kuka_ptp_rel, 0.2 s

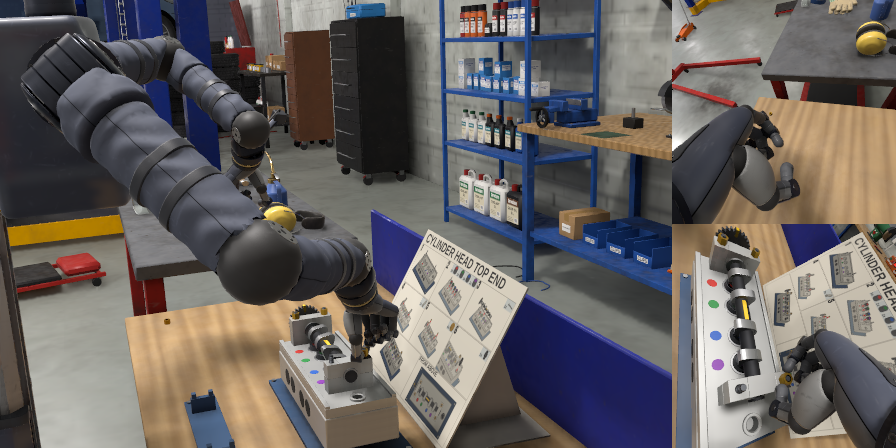R joints 39 43 -74 99 46 -40 7, 469 -114 923, -1 -2 -100, 63 78 -2, 7, tips 18 31 106, 18 63 108, 6 44 74, -10 40 66, -22 40 58. L joints 97 57 -124 123 66 -101 -159, 411 363 1094, 36 14 -92, 54 -84 8, 12, tips 17 -28 106, 17 -66 108, 6 -44 74, -10 -40 66, -21 -39 59. Torso joints 902. Base. Camera 53 -1274 1452, 30 92 -23, 95 -32 -5

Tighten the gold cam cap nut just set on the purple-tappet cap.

R: PTP_REL {A1 7.14, A2 -0.59, A3 -6.54, A4 -5.34, A5 22.83, A6 1.58, A7 -28.38}
R: GRIP(7.2)
R: SET_little({little_x 0.8, little_y -1.0, little_z 1.0})
L: PTP_REL {A1 0.10, A2 -0.06, A3 0.07, A4 0.11, A5 0.15, A6 -0.16, A7 0.08}
L: GRIP(11.7)
